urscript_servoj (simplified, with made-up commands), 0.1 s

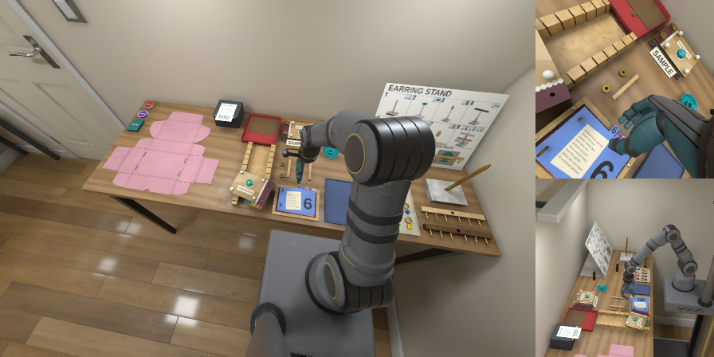R joints -15 26 1 114 -2 39 16, 394 114 65, -58 -2 -82, 82 2 -58, 27, tips 13 20 105, 17 59 105, 3 60 105. Torso joints 553. Base. Head 9 60. Camera 6 170 709, 50 8 -86, 16 -99 0
servoj([-0.2591, 0.4505, 0.0217, 1.9874, -0.0335, 0.6760, 0.2710])
rq_move(169)
set_thumb([0.013, 0.020, 0.105])
set_index([0.017, 0.059, 0.105])
set_middle([0.003, 0.060, 0.105])
set_torso([0.553])
set_base([0.000, 0.000, 0.0000])
set_head([0.1647, 1.0424])

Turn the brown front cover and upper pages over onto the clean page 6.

servoj([-0.2657, 0.4167, 0.0893, 1.9811, -0.0751, 0.7344, 0.0987])
